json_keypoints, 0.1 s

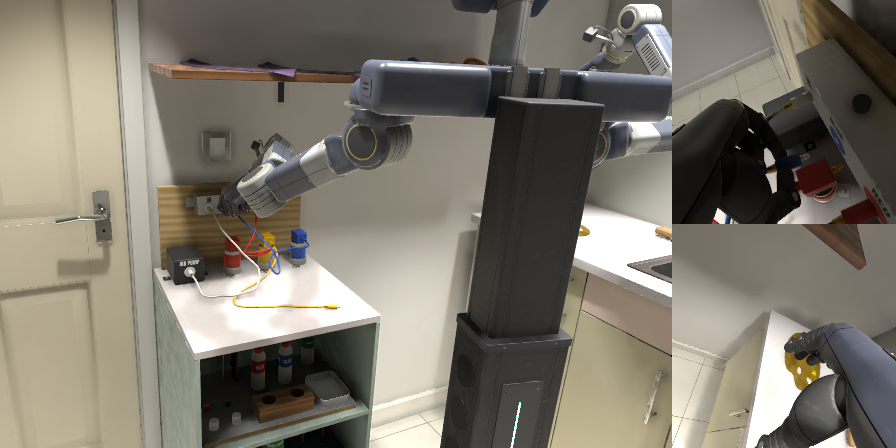R 373 -438 538, 0 0 -100, 100 0 0, 96, tips 15 -12 123, 21 106 124, 4 106 125, -13 107 122, -28 104 102. L 614 437 179, 32 0 -95, 24 -97 9, 1, tips 18 -35 106, 19 -57 108, 6 -45 62, -10 -43 56, -22 -42 51. Base. Camera -857 519 640, 92 -24 -31, -23 -97 6
{"right": {"points": [372.9, -438.4, 657.9, 314.7, -438.3, 538.0, 430.7, -438.3, 537.8], "thumb": [15.0, -12.0, 123.1], "index": [21.1, 105.6, 124.2], "middle": [3.9, 106.3, 125.3], "ring": [-12.5, 106.7, 121.6], "little": [-28.1, 104.4, 102.2]}, "left": {"points": [575.1, 437.5, 292.1, 616.3, 426.8, 179.4, 611.2, 447.0, 177.6], "thumb": [17.7, -35.3, 105.6], "index": [18.5, -57.1, 107.7], "middle": [6.2, -45.4, 62.4], "ring": [-9.9, -43.1, 55.8], "little": [-21.9, -42.2, 50.9]}, "base": [0.0, 0.0, 0.000]}

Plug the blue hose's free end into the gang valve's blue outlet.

{"right": {"points": [372.8, -438.3, 657.9, 314.7, -438.2, 538.0, 430.7, -438.2, 537.9]}, "left": {"points": [585.6, 439.8, 292.0, 629.5, 431.3, 180.2, 624.0, 450.8, 178.4], "thumb": [20.3, -52.9, 96.1], "index": [22.1, -40.1, 96.2], "middle": [6.3, -44.6, 62.9], "ring": [-10.2, -42.5, 56.0], "little": [-21.4, -41.8, 51.2]}, "base": [0.1, 0.1, 0.000]}
